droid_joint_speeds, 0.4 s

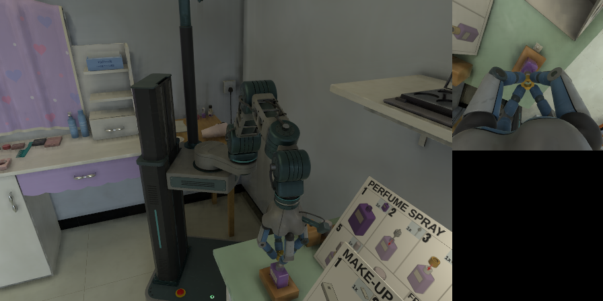R joints 31 39 32 81 2 68 93, 349 -507 129, -1 0 -100, -97 -26 1, 19, tips 0 -19 156, 19 0 157, 0 19 157, -19 0 157. Torso joints 530. Base. Camera 306 -1122 731, -14 88 -45, 99 16 -1

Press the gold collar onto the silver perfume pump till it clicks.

[-0.02, 0.00, 0.08, 0.05, 0.04, -0.12, -0.02, 0.97, 0.000, 0.000, 0.000, 0.000, 0.000, 0.000, 0.000, 0.000, 0.000, 0.000, 0.000, 0.000, 0.000, 0.000, 0.000, 0.000]
